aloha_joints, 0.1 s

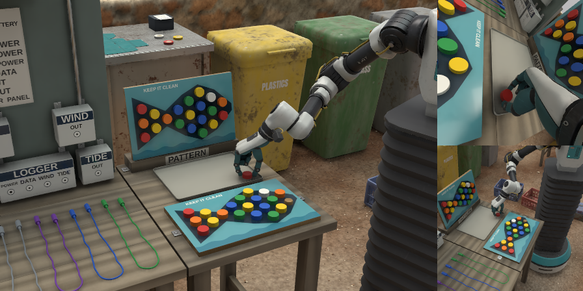R joints -27 48 111 5 -66 78, 323 -486 23, 0 -1 -100, 65 -76 0, 17, tips 15 23 124, 15 68 126, 7 43 74, -10 40 66, -22 39 59. Torso joints 405. Base. Camera 1484 490 850, -65 -62 -44, -69 72 1
[-0.468, 0.843, 1.944, 0.091, -1.152, 1.357, 0.18, 0.015, 0.023, 0.124, 0.015, 0.068, 0.126, 0.007, 0.043, 0.074, -0.010, 0.040, 0.066, -0.022, 0.039, 0.059, 0.405, 0.000, 0.000, 0.000]

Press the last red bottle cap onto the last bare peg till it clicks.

[-0.507, 0.923, 2.014, 0.128, -1.175, 1.404, 0.01, 0.017, 0.041, 0.120, 0.018, 0.051, 0.120, 0.007, 0.043, 0.071, -0.010, 0.040, 0.063, -0.021, 0.039, 0.056, 0.405, 0.000, 0.000, 0.000]
